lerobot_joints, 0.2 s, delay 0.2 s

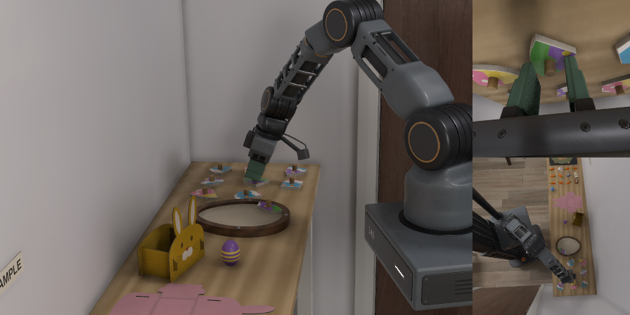R joints 64 48 89 26 31 -66, 347 -481 31, 31 -12 -94, 33 94 -1, 30. Torso joints 481. Base. Camera 617 1336 690, -12 -94 -32, -99 13 -3
{"j1.pos": 63.6, "j2.pos": 47.7, "j3.pos": 89.1, "j4.pos": 26.3, "j5.pos": 31.4, "j6.pos": -65.7, "grip.pos": 32, "t1.pos": 481.4, "forward.pos": 0.0, "left.pos": 0.0, "turn_left.pos": 0.0}

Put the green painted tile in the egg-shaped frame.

{"j1.pos": 63.5, "j2.pos": 48.4, "j3.pos": 88.5, "j4.pos": 26.5, "j5.pos": 31.4, "j6.pos": -65.7, "grip.pos": 0, "t1.pos": 481.4, "forward.pos": -0.1, "left.pos": 0.0, "turn_left.pos": 0.0}
